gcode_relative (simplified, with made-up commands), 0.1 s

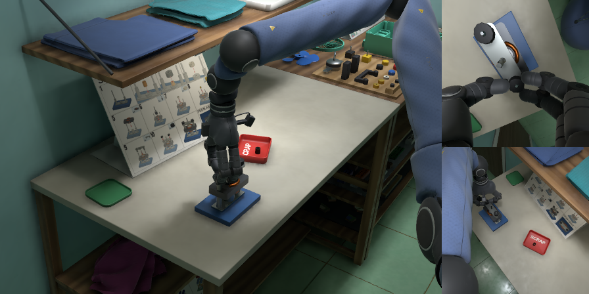R 518 -574 118, 1 0 -100, -33 94 0, 16, tips 0 -20 158, 15 18 160, -15 17 159. Base. Camera 592 629 904, -5 -86 -50, -100 4 3

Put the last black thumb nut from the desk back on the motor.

G91 G1 X0.0 Y0.0 Z0.0 A0.0 B0.0 C0.0 S0.3
